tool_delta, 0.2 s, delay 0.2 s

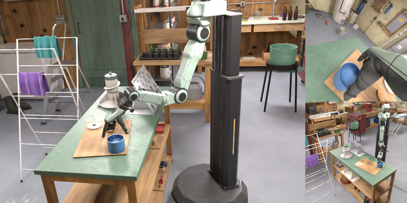R -283 866 1585, 0 100 1, -98 0 -19, 83, tips 19 -13 147, 19 125 148, 8 53 89, -13 48 80. Base. Camera 982, -3 39 92, 100 7 0

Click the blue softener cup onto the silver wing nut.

R500499503500500500499t500500500i500499500m499500501r500500500 B500500500
